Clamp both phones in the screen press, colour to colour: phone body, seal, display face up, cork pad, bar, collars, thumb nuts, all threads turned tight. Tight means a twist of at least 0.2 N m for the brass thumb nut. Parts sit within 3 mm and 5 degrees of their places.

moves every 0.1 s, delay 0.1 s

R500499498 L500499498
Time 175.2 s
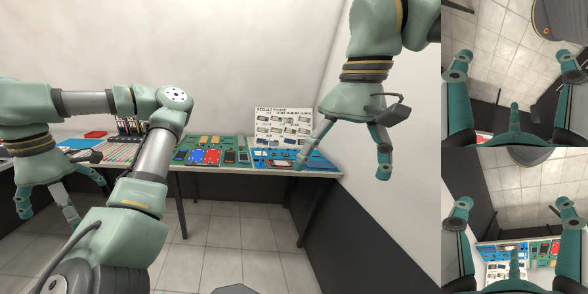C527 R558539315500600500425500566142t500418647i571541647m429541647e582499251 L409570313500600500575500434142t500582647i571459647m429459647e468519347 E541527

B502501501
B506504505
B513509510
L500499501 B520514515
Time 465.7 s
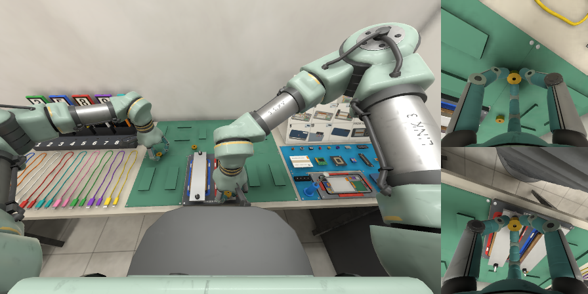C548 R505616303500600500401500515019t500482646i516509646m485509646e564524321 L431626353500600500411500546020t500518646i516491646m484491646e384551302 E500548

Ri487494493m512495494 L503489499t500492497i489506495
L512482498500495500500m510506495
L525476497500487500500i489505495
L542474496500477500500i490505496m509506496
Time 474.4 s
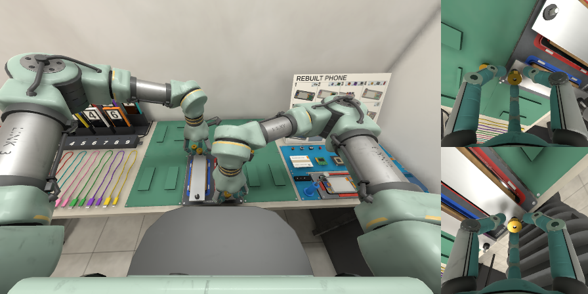C548 R505616303500600500546500411035t500474647i522512647m478512647e571554324 L477616349500600500594500466034t500525646i522488647m479488646e417534320 E500548

R500500499500426501500 L500499499501427500500
R501500498500426501500 L500499499501427500500
R501499498501425500500 L500499498501427500500
R500499499501425500500 L500500499500427500500
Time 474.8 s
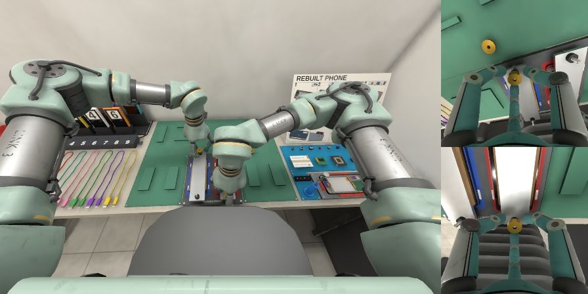C548 R505617303500600500596500473035t500474647i522512647m478512647e570546324 L477616350500600500590500543034t500525646i522488647m479488646e416537320 E500548

R500499499501425500500 L500499499500427500500e499508501
R500499499500425500500 L500500499500427500500
R500499499500425500500 L500499499500428500500
R500499499500425500500 L501499499501428500500
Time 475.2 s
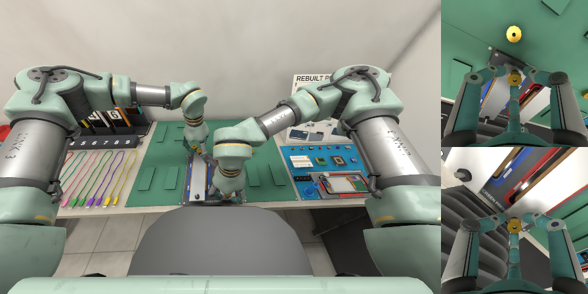C548 R505617303500600500585500552035t500474647i522512647m478512647e568538323 L477617349500600500532500595034t500525646i522488647m479488646e415540320 E500548

R500500499500425500500 L501499499501428500500
R500500499500425500500 L501500498500427500500
R500500499500425500500 L500500499500427500500
R501499499501425500500 L500499499500427500500
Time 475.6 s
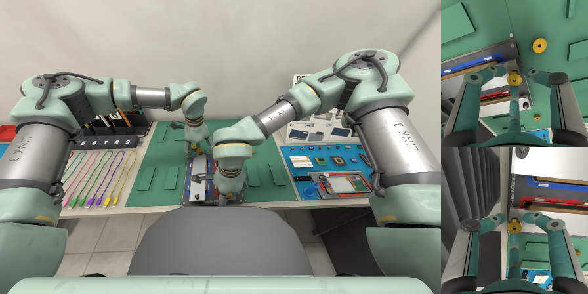C548 R505617303500600500519500598035t500474647i522512647m478512647e566531322 L477617350500600500454500589034t500525646i522488647m479488646e415543320 E500548

R501499499501425500500 L500499499500427500500
R501498499500425500500 L501498499501427500500
R500499499500425500500 L501499499501428500500
R500499499500425500500 L500499499501428500500
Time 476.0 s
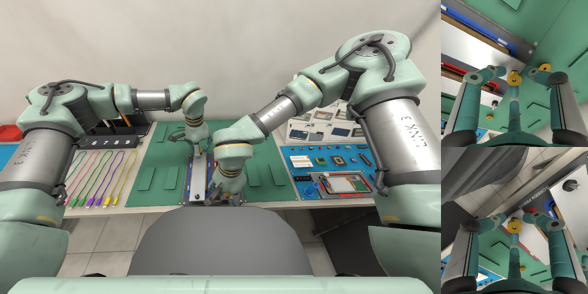C548 R505617303500600500441500581035t500474647i522512647m478512647e564525321 L477617349500600500404500529034t500525646i522488647m479488646e414548320 E500548

R500499499501438500500 L500499499500428500500
R500499499500460500500 L500499499500427500500
R500499499500481500500 L500499499500439500500
L500499499500460500500
